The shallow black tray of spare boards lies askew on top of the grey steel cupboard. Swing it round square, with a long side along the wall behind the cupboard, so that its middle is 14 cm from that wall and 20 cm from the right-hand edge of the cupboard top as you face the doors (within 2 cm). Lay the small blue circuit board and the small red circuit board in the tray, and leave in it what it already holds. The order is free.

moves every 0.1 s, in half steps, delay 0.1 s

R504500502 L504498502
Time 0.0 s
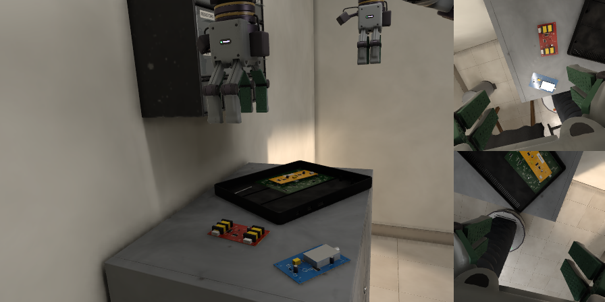C513 R598501483500600499544501590112e688460528 L504518386500600500544500590112e555478301

L503506504501500503500
R504500502 L504516511502502505496
L503536521505502509500
L503556535509504513492
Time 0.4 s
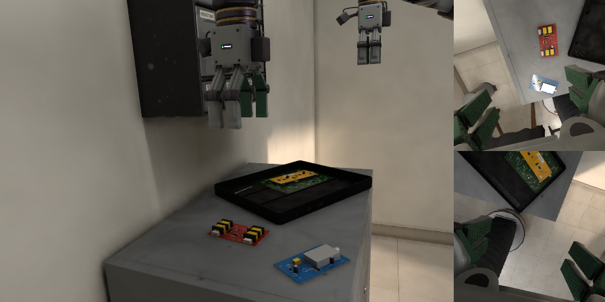C513 R598501483500600499544500590112e688460528 L504522388497600502544500590108e555479301

R504498502 L501574543511506519500
L501582547512506521491
L502586550514506522500
L504588551514506522492
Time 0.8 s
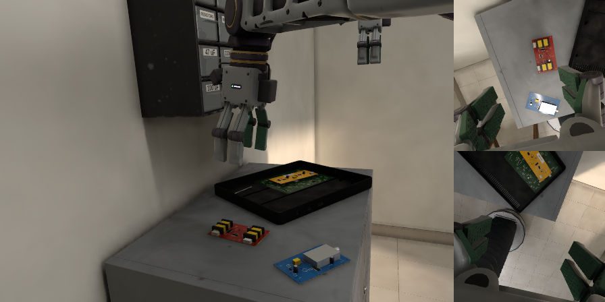C513 R598501483500600499544500590112e688460528 L504536396485598509548500588093e554484300

L502588550514508522500
L501588552515508525500e499530502
L503584548514506522500e498528508
L503574544513506520500e499532506
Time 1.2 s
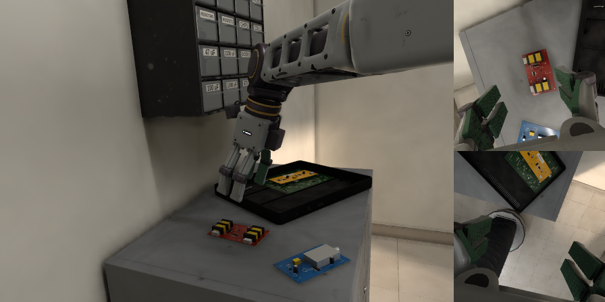C513 R598501483500600499544500590112e688460528 L503556407470594518552500585086e554491302

L504556538512506517500e499532511
L503544526507504512500e501524503
L501520516e500512504
L504508506503500504500
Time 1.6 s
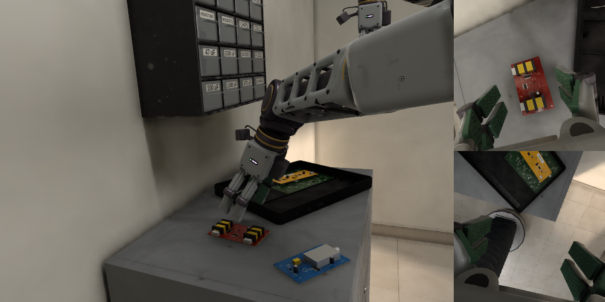C513 R598501483500600499544500590112e688460528 L503567413461589525555500584086e553496304

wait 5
L504498502
hold
L504496502
hold
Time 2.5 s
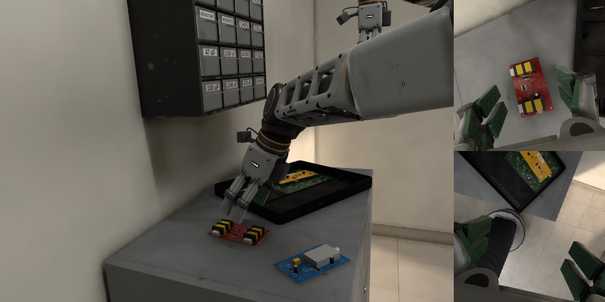C513 R598501483500600499544500590112e688460528 L503568414461588526555500584086e553497305

hold
L494508504
L486518506
L482528509
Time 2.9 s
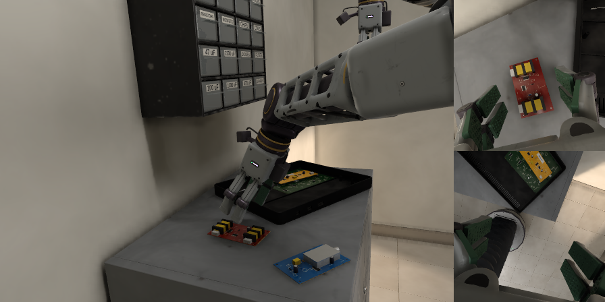C513 R598501483500600499544500590112e688460528 L503568414461588526555500584086e553497305

L481532511
L486534511
L488534510
L489530508499500502500
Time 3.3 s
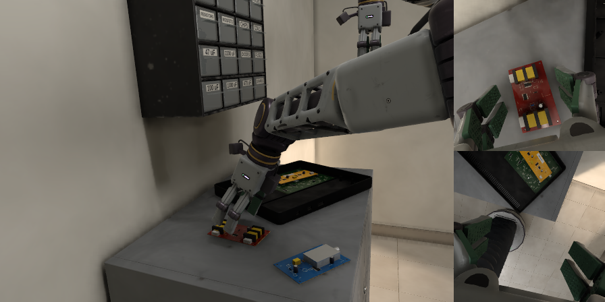C513 R598501483500600499544500590112e688460528 L498575416461588526555500584086e552500309

L492524507
L496512507
L501504503
hold
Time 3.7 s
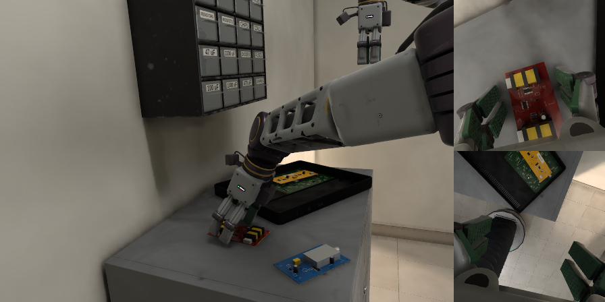C513 R598501483500600499544500590112e688460528 L496580417461588525554500584087e552503312

L503500499500500500465
hold
hold
hold
